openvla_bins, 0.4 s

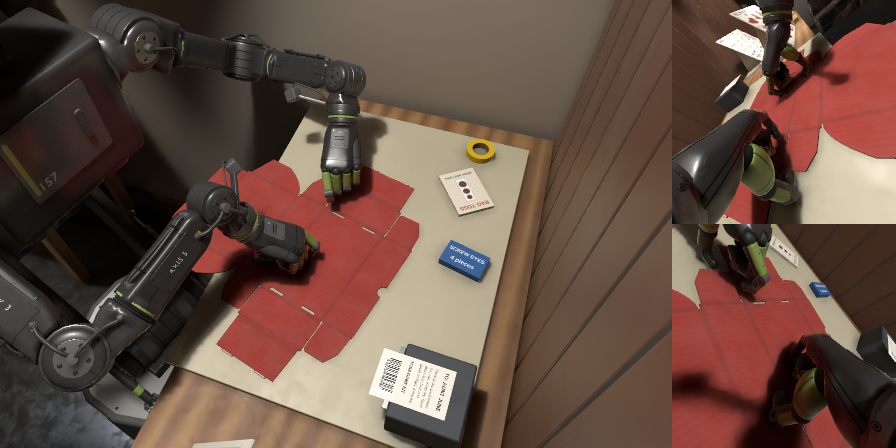R -92 68 1043, 0 58 81, 100 -1 1, 28, tips 15 17 107, 16 76 106, 6 44 74, -10 40 66, -21 39 59. L -5 -67 1126, 2 73 68, 10 -68 73, 30, tips 15 -15 108, 16 -77 107, 6 -43 74, -10 -40 66, -21 -39 60. Base. Camera 895, -3 -58 -81

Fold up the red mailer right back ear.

128 128 128 128 128 128 98 128 128 128 128 128 128 128 128 128 128 128 128 128 128 128 124 122 111 128 128 128 39 128 127 128 128 128 128 128 128 128 128 128 128 128 128 128 128 128 128
